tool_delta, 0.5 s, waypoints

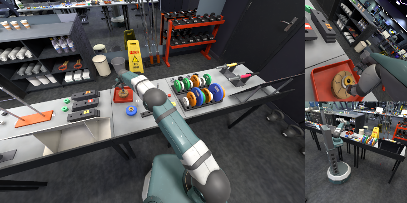R -258 667 646, 0 100 0, -56 0 83, 44, tips 15 18 124, 21 78 125, 4 76 125. Base. Head 11 53. Camera 1543, 0 79 61, 100 0 0

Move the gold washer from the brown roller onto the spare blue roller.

R500500510500500500499t500500500i500499500m500500500 B500500500
